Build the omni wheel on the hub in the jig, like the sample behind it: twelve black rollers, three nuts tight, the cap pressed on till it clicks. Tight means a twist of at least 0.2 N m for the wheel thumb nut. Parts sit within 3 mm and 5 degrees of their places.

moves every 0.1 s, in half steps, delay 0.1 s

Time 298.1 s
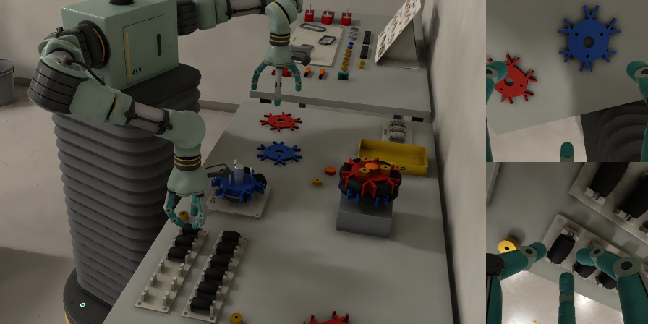C529 R471690520500600500476500403035t500465647i518510647m482510647e412598499 L528659644500600499498499400139t500578647i567461646m433461647e535606714

R497532501e503536497
Re505528498
hold
hold
hold
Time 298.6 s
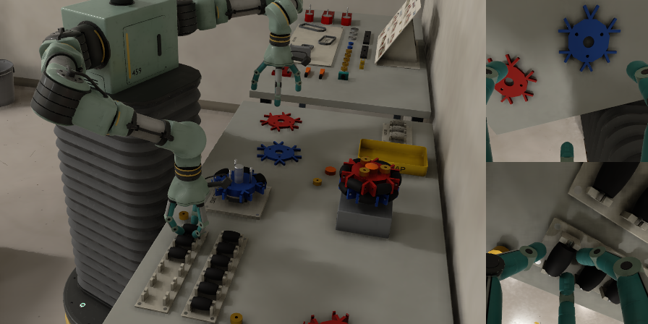C529 R471695520500600500475500403035t500465647i518510647m482510647e413603499 L528658644500600499498499400139t500578647i567461646m433461647e535606714

hold
R498498499
Rt500507500i496498500m504498500
hold
Rt500508500
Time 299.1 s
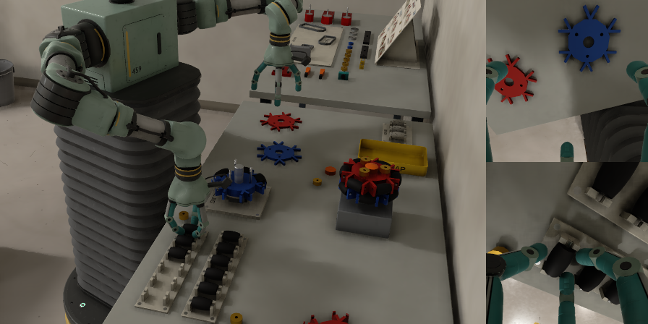C529 R471696520500600500475500403030t500469647i516510647m483509647e413603499 L528659644500600499498499400139t500578647i567461646m433461647e535605714

Rt500508499i496498500m504498500
Rt500508499i496497500
Rt500509498
Rt500511497m503497500
Rt500512496i496495499m503496500
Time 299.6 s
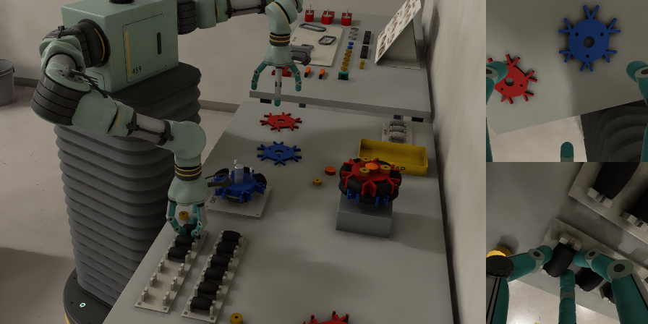C529 R471696520500600500475500403024t500474648i513509648m486509648e413603499 L528659644500600499498499400139t500578647i567461646m433461647e535605714

Rt500514495i495494498m503495499
Rt500514494i495492496m505493497
Rt500515494i494491496m506493497
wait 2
R498498499
R498496499
R497486501
R499476502499498502500
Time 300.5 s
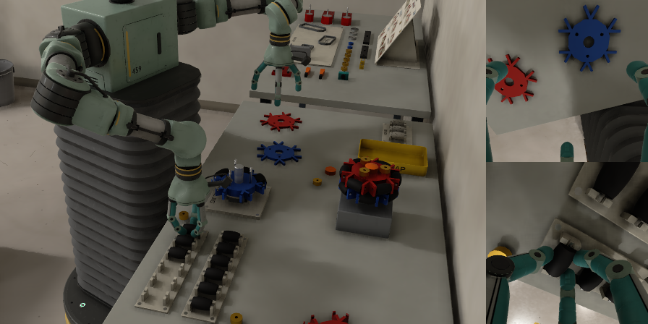C529 R471695520500600500475500403022t500475647i513509649m486509649e413603499 L528659644500600499498499400139t500578647i567461646m433461647e535605714

R510460508501492503500
R525446519505482504500
R549436534508466508500
R574430546513450510500
R604434563519432512500
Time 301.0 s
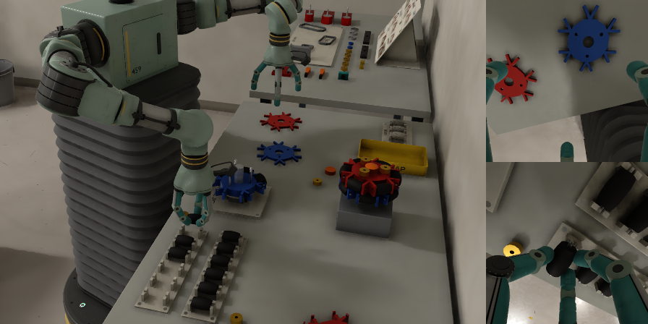C529 R475688522497600502485502401022t500475647i513509649m486509649e415599500 L528659644500600499498499400139t500578647i567461646m433461647e535605714

R627442575527416513500
R644454587532406511500
R648468593537402511500
R635486592536408507500
R613502587535418504500
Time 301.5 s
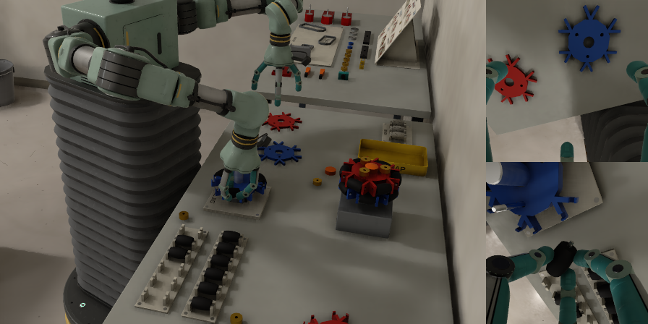C529 R499678537484598515537520409022t500475647i513509649m486509649e441596512 L528659644500600500498500400139t500578647i567461646m433461647e535605714

R583512572530436500500
R555518556522452499500
R528518538514472497500
R508516523
R499512513
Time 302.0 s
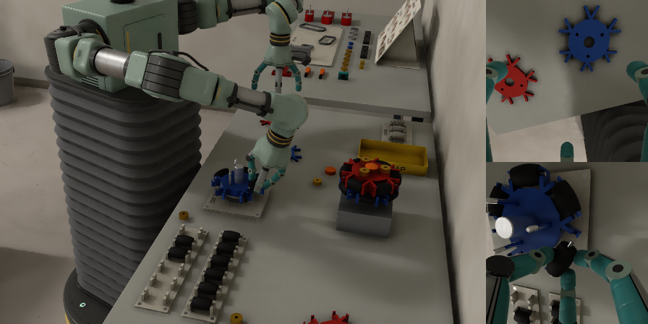C529 R513681549475594523566534433022t500475647i513509649m487509649e460603528 L528659644500600499498499400139t500578647i567461646m433461647e535605714

R496506505501498498500
hold
hold
hold
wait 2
R494496498
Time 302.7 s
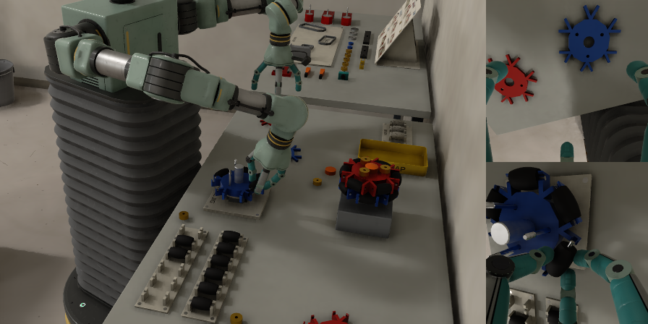C529 R513682550476594524567534434022t500475647i513509649m487509649e461605528 L528659644500600499498499400139t500578647i567461646m433461647e535605714

hold
R494496498
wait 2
R496500500
R496504500499500502500
R495508502498500504500
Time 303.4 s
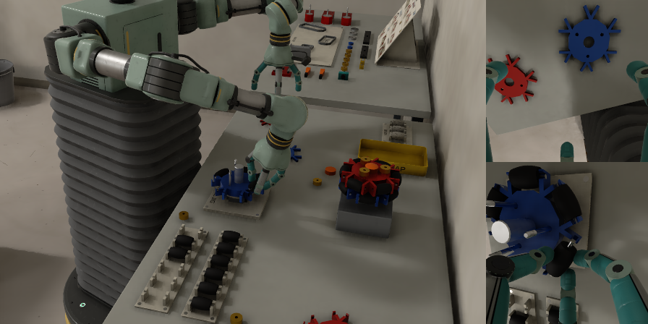C529 R513682550476594524567534434022t500475647i513509649m487509649e460604528 L528659644500600499498499400139t500578647i567461646m433461647e535605714

R495510502
R497512501
R497514501
R497514501
R496514500
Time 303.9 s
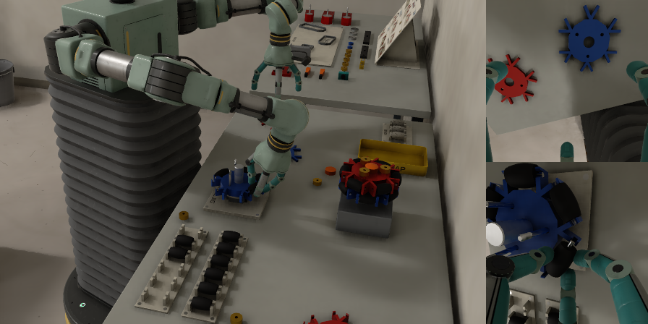C529 R513685550474594523566535434022t500475647i513509649m487509649e461606529 L528659644500600499498499400139t500578647i567461646m433461647e535605714

R496510500
hold
hold
hold
hold
Rt500495499i503502500m497502500
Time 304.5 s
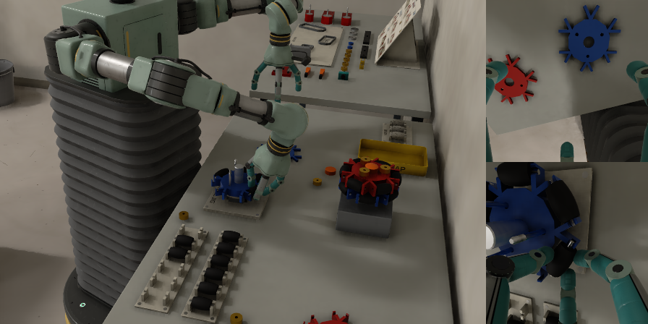C529 R513687550474594523566535434022t500475647i513509649m487509649e462607529 L528659644500600499498499400139t500578647i567461646m433461647e535605714

Rt500496498i504502500m496502500
Rt500496498i504502500m496502500
Rt500493499i504501500
Rt500492501i501500500m500500499
Rt500495501i500499499m500499499
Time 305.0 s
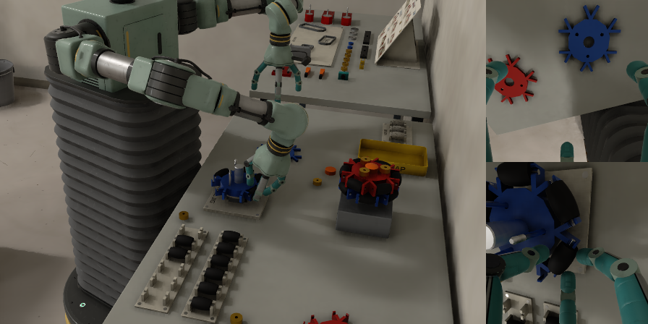C529 R513687550474594523566535434033t500468645i517511649m483512649e462607529 L528659644500600499498499400139t500578647i567461646m433461647e535605714

Rt500499501m499499499
Ri501500499m499499499
Rt500501500i501500499m499500499
Rt500501500
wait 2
R498492499
R499484497
R500466496
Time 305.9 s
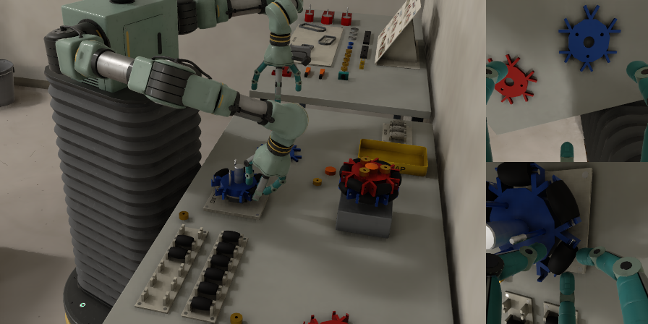C529 R513687550474594523566535434034t500466646i518510647m482511647e462607529 L528659644500600499498499400139t500578647i567461646m433461647e535605714

R499448491498502499500
R490432483494508498500
R474426469492518499500
R447434450486532498500
R421452430479548498500
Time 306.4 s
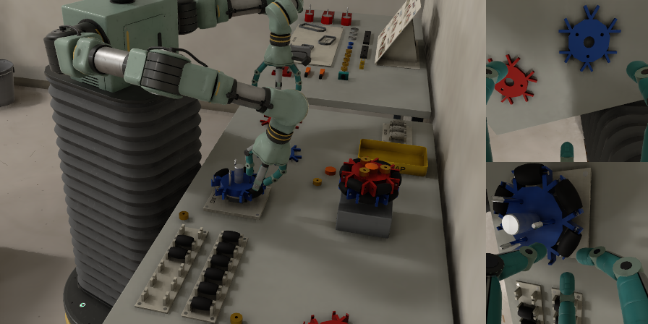C529 R512677547476595522563532430034t500466646i518510647m482511647e459601527 L528659644500600499498499400139t500578647i567461646m433461647e535605714

R394480412474564495500
R374506397468576493500
R361526387469584491500
R357538386470588489500
R360542389472586488500
